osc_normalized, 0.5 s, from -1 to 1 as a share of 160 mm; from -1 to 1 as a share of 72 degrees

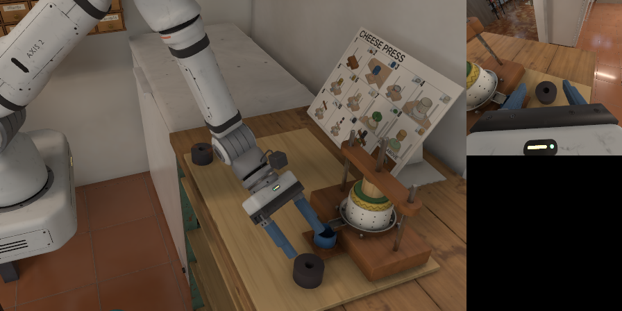R 575 -309 102, 36 -72 -59, -90 -44 -1, 74. Camera 274 -793 694, 26 77 -58, 95 -33 -1

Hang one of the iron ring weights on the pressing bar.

[0.005, -0.021, -0.111, 0.000, 0.000, 0.000, -0.34]
